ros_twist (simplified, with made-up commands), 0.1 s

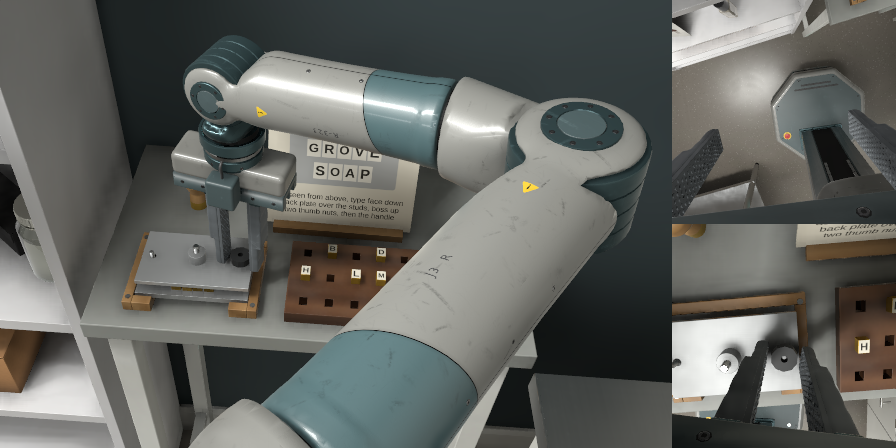R 560 -141 950, 0 0 -100, -9 -100 0, 32. L 331 161 1233, 0 0 -100, 0 -100 0, 128. Camera 6 -332 1611, 69 9 -72, 19 -98 6

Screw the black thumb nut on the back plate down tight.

right_twist: {linear: {x: 0.000, y: 0.000, z: 0.000}, angular: {x: 0.00, y: 0.00, z: 0.00}}
right_gripper: {position: 0.032}
left_twist: {linear: {x: 0.000, y: 0.000, z: 0.000}, angular: {x: 0.00, y: 0.00, z: 0.00}}
left_gripper: {position: 0.128}
